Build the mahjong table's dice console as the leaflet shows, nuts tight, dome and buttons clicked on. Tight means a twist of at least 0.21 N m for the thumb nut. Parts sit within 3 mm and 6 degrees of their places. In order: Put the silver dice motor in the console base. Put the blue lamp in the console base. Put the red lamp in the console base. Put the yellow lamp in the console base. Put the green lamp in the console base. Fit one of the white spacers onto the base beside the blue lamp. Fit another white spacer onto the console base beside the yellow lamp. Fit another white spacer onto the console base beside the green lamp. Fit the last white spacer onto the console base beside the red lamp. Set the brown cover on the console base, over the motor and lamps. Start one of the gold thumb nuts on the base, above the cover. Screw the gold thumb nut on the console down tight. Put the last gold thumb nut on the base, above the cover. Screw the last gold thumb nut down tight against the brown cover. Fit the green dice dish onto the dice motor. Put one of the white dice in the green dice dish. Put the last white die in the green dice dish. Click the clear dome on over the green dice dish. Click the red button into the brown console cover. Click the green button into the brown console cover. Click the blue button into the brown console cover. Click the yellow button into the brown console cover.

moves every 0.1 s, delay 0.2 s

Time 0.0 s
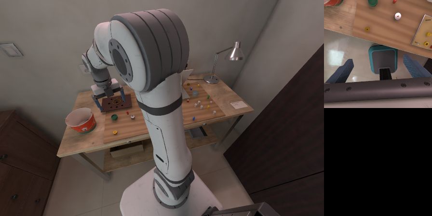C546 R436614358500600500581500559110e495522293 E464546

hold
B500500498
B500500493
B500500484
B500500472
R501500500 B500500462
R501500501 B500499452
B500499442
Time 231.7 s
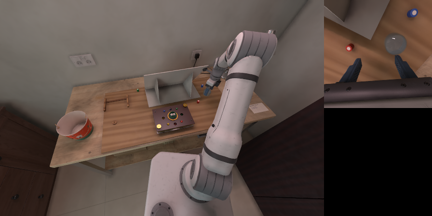C554 R588666402500600499571500570072e564549330 E505554

R505503514501504500500
hold
hold
hold
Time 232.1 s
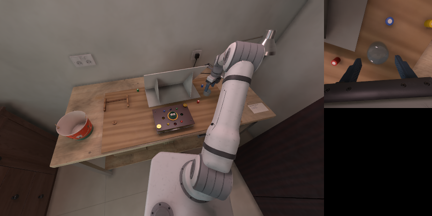C554 R592668412500600500578501562072e567559338 E505554

hold
R499512500
R499524501
R499527501
R500522500
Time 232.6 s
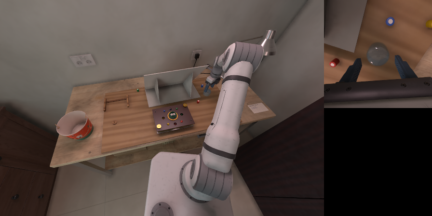C554 R592672412500600500578500563072e567560338 E505554

R500512499
hold
R500500500
hold
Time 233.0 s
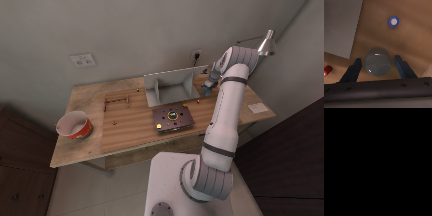C554 R592679412500600500578500563072e568565341 E505554

R500499500500500500460
R500499500500500500460
R500499500500500500460
R500500500500500500460
R500500500500500500460
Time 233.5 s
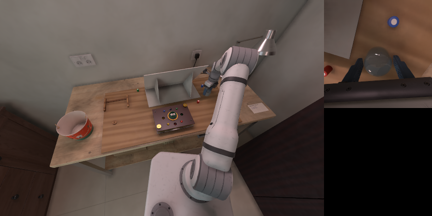C554 R592679412500600500578500563061e568565341 E505554

R500500500500500500490
R499498499500500500490
R498486495500500500490
R495472490500501500500
R488466477
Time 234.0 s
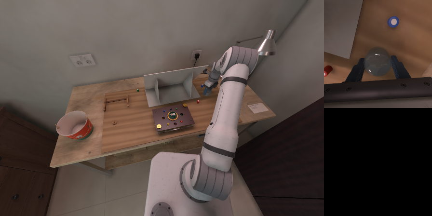C554 R592679412500600500578500563056e568565341 E505554

R481469465500501500500
R475474459500502500500
R471479458500502500500
R467483460499502500500
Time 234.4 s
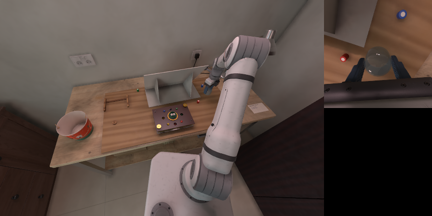C554 R587667403500600500579500562056e564551332 E505554

R463484463499503500500
R457486468499503500500
R454488471500503501500
R453490473500503501500
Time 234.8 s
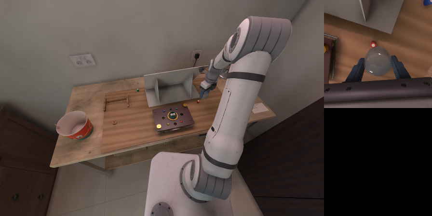C554 R573658386501600500581499558056e555536318 E505554

R452492473
R452493473499502500500
R453494472499503500500
R454496470500503501500
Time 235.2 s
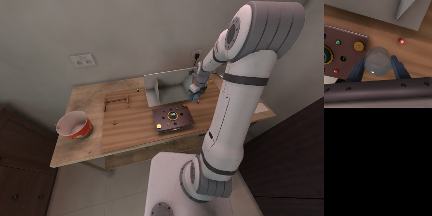C554 R552654373500600501583499555056e545528308 E505554

R454499469500502501500
R455505470499502501500
R458510472
R471516480500501501500
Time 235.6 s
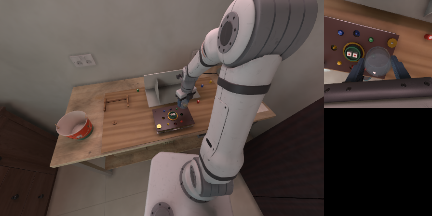C554 R532652360501600501585499552056e537524298 E505554

R484519489
R494515497
R498509500
R500503500
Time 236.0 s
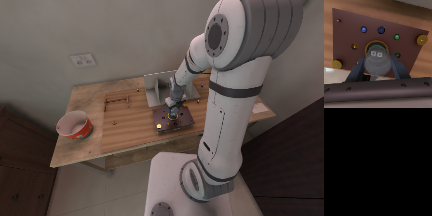C554 R519658351500600500586500550056e531524298 E505554

hold
hold
R500501500498500498500
R500502501497500498500
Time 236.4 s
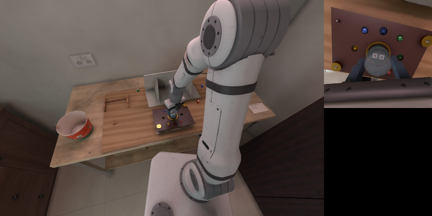C554 R518661351500600500586500550056e531525300 E505554

R500505501498500499500
R501507500
R500514500
R500519500
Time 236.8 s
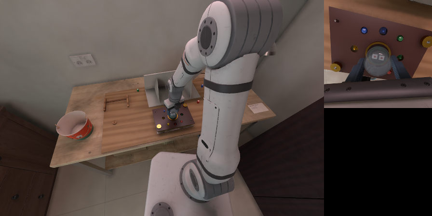C554 R518662351502600497586500550056e530526302 E505554

R500514500
hold
hold
hold
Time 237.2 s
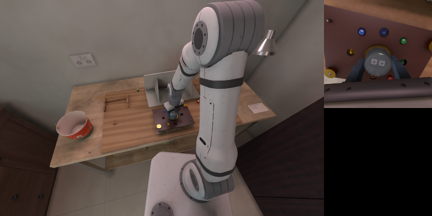C554 R519668351502600497586500550056e529528307 E505554

R500504500
R500507500
R500509500
R500511500
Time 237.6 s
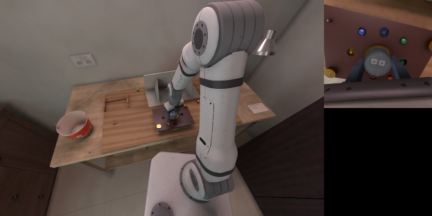C554 R518668352501600498586500550056e529529307 E505554

R500511500
hold
hold
R500503500
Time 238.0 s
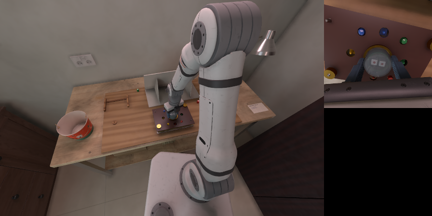C554 R518669352501600498587500550056e528529308 E505554

R500499500
R500498500
hold
hold
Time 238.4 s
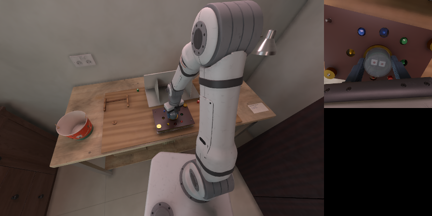C554 R518668351501600498586500550056e529529307 E505554

R500498500499500499512
hold
R500498500500500500500
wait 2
R500500500
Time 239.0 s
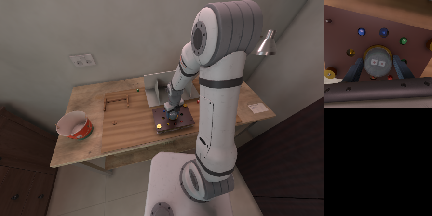C554 R518668351502600497587500550068e528529307 E505554

R500494500
R500483500
R503477502
R508479505
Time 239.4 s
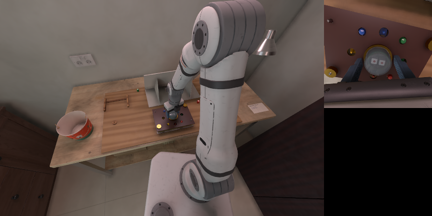C554 R518666351502600497587500550068e529528306 E505554

R517480513500501500500
R529477522500502500500
R538479528501503501500
R542487531501504501500
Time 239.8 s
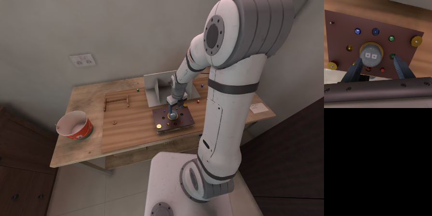C554 R524656355502600497587500549068e532525300 E505554

R543499532501504500500
R543511532501503500500
R542519531501502500500
R541524529501502500500
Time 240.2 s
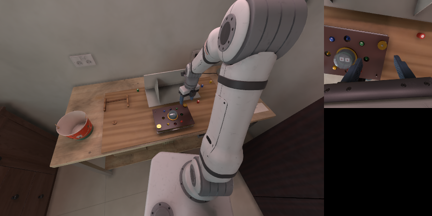C554 R542653369500600499590501544068e540526303 E505554

R540526528501502499500
R539527528
R534525525501501500500
R526520518
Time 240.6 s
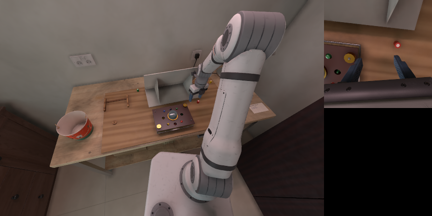C554 R560663382500600499591500542068e549535317 E505554

R517512511
hold
R501501501
hold
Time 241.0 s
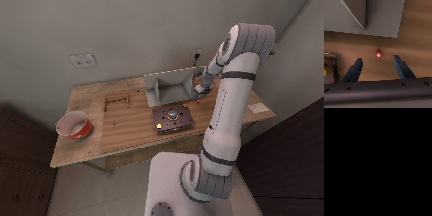C554 R570670389499600500591501541068e556543326 E505554

hold
R499510500500500500465
R499519500
R500522500
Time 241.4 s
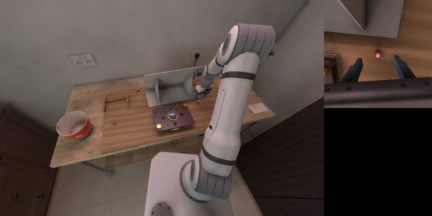C554 R570671389500600500591500541068e556543327 E505554

R500517500
R500510499
hold
hold
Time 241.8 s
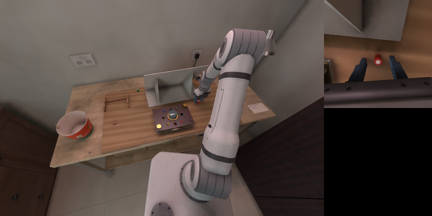C554 R570679389500600500591500541044e557548331 E505554

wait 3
R500499500500500500467
hold
R500500500
hold
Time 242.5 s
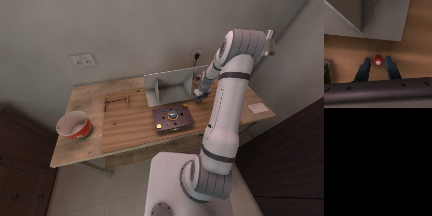C554 R570680389500600500591500541032e557548331 E505554

hold
hold
R499498499
R496493496
R489487487
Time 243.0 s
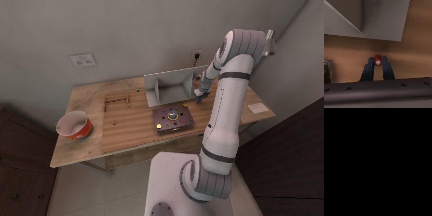C554 R570679389500600500591500541016e557548331 E505554

R479482475
R471479467
R468477463
R468477461
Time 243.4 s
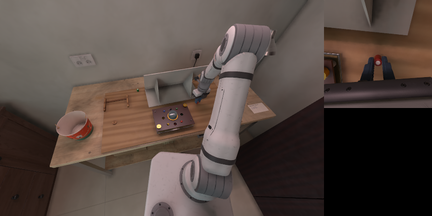C554 R565675383500600500591500541016e553542326 E505554

R468478461
R468479461
R467481460
R465485460
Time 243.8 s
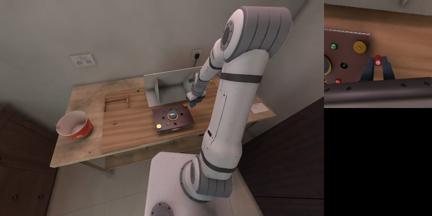C554 R551665366500600501591500541016e545530311 E505554

R463491461
R461498463
R460505465
R467513472
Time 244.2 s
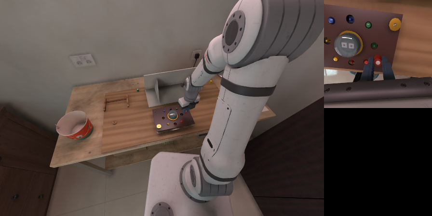C554 R536658349500600500591500541016e538523296 E505554

R480519483
R491519493
R497512498
R499505499
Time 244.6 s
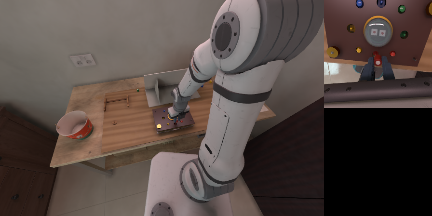C554 R523663337500600500591500541016e533522294 E505554

hold
hold
hold
R501502500
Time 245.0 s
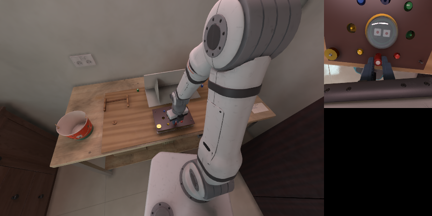C554 R522666337500600500591500541016e531524297 E505554

R501503500
R500505500
R500506500
R500507500
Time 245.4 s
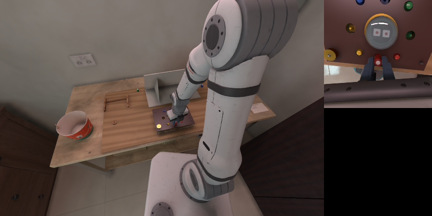C554 R522667337500600500591500541016e531524298 E505554

R500508500
R500507500
R500507500
R500509501
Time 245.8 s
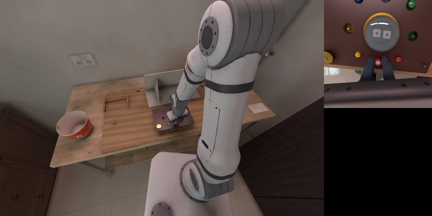C554 R522670337500600500591500541016e530525301 E505554

R500511501
R500511501
hold
hold
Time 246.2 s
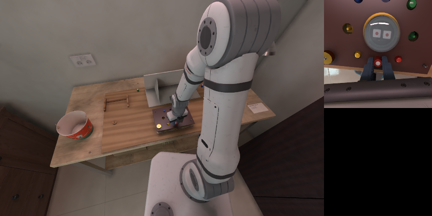C554 R522671337500600500591500541017e530526303 E505554

R500504500
R500499500
R500498500
hold
hold
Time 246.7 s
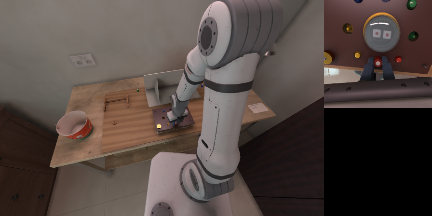C554 R522671337500600500591500541016e530526301 E505554

R500498500500500500517
hold
hold
hold
hold
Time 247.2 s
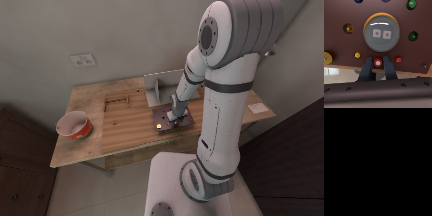C554 R522670337500600500591500541028e530526301 E505554

hold
R499492501
R499478502
R494466505500499500500
R487459513500497500500
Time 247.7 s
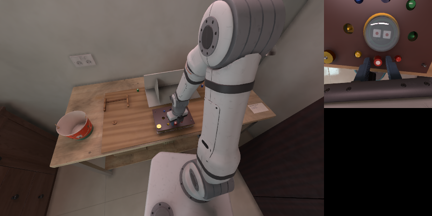C554 R522670337500600500591500541033e531525300 E505554

R479459522500497500500
R474464527500496500500
R472467529500496500500
R471469531500495500500
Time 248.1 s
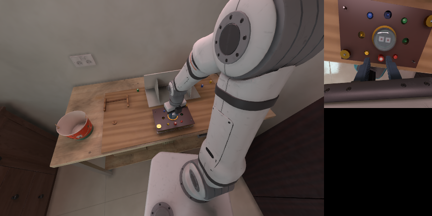C554 R516653343500600500590500544033e532520287 E505554

R471469531500494500500
R472467530500494500500
R474465529500494500500
R475463528500493500500
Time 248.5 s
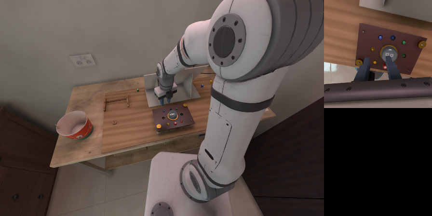C554 R504638356500600500586500551033e529521288 E505554

R475464529500491500500
R475465530500491501500
R473470532500490501500
R471476535500489500500
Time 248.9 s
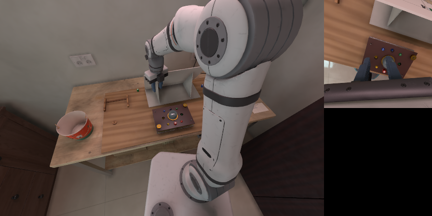C554 R493622369501600500580499560033e526522292 E505554

R469486538500488500500
R467495540500487500500
R467504540501486500500
R468512539501486500500
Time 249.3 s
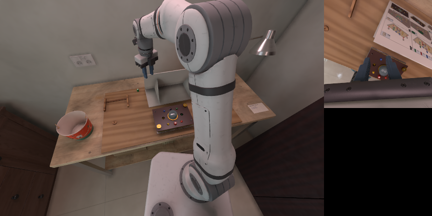C554 R480612384500600500569500572033e519528303 E505554

R469519537500486501500
R471527535500485501500
R474534532501485500500
R477538528501485500500
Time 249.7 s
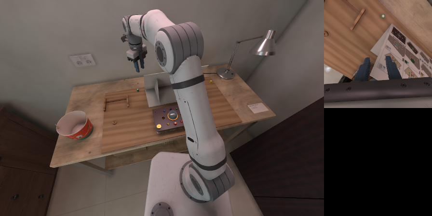C554 R466616401500600499552500585033e509542320 E505554

R481542523501486501500
R484546519501486501500
R487549515501487500500
R490550512500488500500
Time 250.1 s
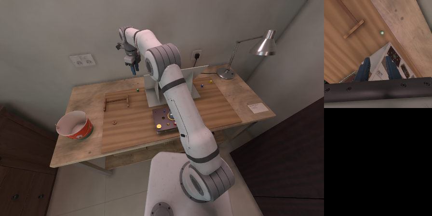C554 R456633413500600500532500595033e500560332 E505554

R493551509500489500500
R496551506501490500500
R497545504501492501500
R498534502500495501500
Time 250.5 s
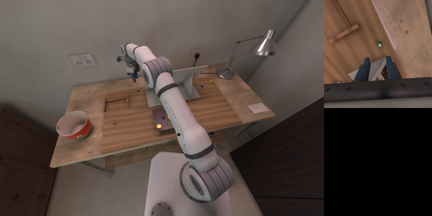C554 R452655419501600499513500599033e495575339 E505554

R500520501500497500500
R500508499
R500501499
hold
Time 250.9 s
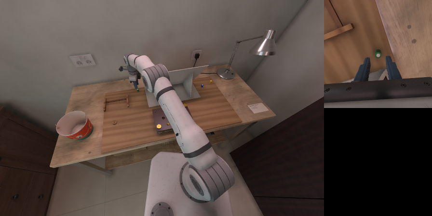C554 R451670420500600500504500600033e494583342 E505554

hold
R501510501
R501520501
R501522501
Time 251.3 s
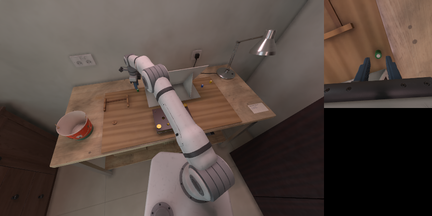C554 R451671420500600500504500600033e494583342 E505554

R500517500
R500510499
hold
hold
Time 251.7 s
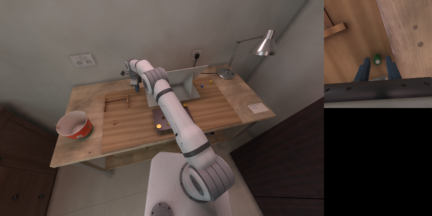C554 R451680420500600500504500600033e493588343 E505554

hold
hold
R500499500500500500467
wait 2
R500500500
hold
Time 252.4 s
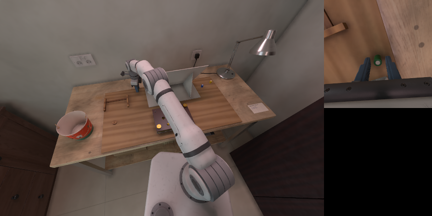C554 R451680420500600500504500600027e493588343 E505554

hold
R500498500
R500486499500501500500
R500471496
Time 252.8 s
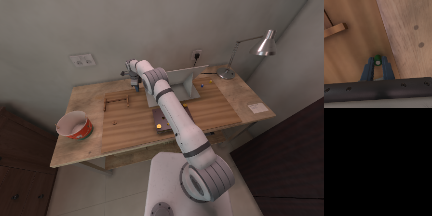C554 R451680420500600500504500600016e493588343 E505554

R499459490500501500500
R499454483500502500500
R499454476500503500500
R501456470500503500500
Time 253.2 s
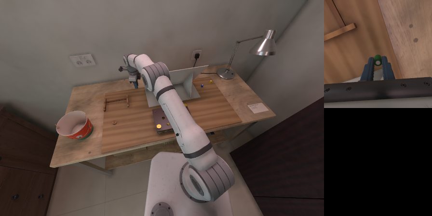C554 R451666417500600500506500600016e494580341 E505554

R502461465500503500500
R504465461499504500500
R508469459499505500500
R512473458499504500500
